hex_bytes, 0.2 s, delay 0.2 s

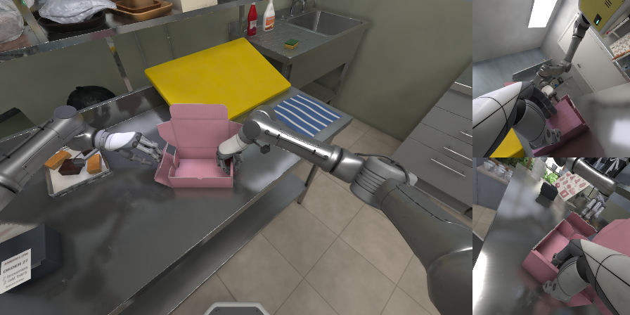R -20 602 468, 3 100 0, -99 3 -12, 4, tips 16 37 134, 26 58 135, 6 56 134, -11 47 59. L -283 536 456, 62 79 -2, -79 62 -1, 29, tips 15 -28 134, 25 -74 136, 7 -74 135, -11 -44 72. Base. Head 0 49. Camera 1477, 0 75 66, 100 0 0

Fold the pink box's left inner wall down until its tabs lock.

800800800800800800FFF800800800800800800800800800800800800800800800800800800B6D800800800800800800800800800800800800800800800800800
